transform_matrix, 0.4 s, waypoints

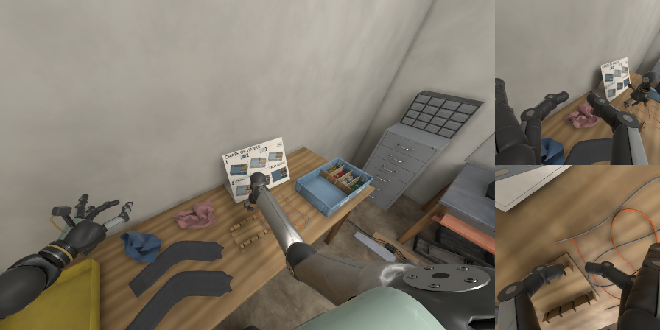R 624 -256 54, 4 -4 -100, -25 -97 3, 29, tips 0 -29 128, 23 102 129, 0 18 130, -23 103 129. L 555 237 398, 85 -48 -21, -49 -87 0, 28, tips 0 24 145, 23 -103 129, 0 -22 147, -23 -102 129. Base. Camera 135 -27 817, 72 -26 -64, -33 -94 0
right matrix: 0.968 -0.250 0.036 0.624 -0.248 -0.968 -0.038 -0.256 0.045 0.028 -0.999 0.054; gripper: 0.029; thumb: 0.000 -0.029 0.128; index: 0.023 0.102 0.129; middle: 0.000 0.018 0.130; ring: -0.023 0.103 0.129
left matrix: 0.182 -0.488 0.854 0.555 -0.097 -0.873 -0.478 0.237 0.979 0.004 -0.206 0.398; gripper: 0.028; thumb: 0.000 0.024 0.145; index: 0.023 -0.103 0.129; middle: 0.000 -0.022 0.147; ring: -0.023 -0.102 0.129
base: 0.000 0.000 0.000

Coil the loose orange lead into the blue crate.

right gripper: 0.019; thumb: 0.000 -0.020 0.129; index: 0.023 0.102 0.130; middle: 0.000 0.016 0.130; ring: -0.023 0.103 0.128
left matrix: 0.181 -0.488 0.854 0.555 -0.097 -0.873 -0.478 0.237 0.979 0.004 -0.205 0.398
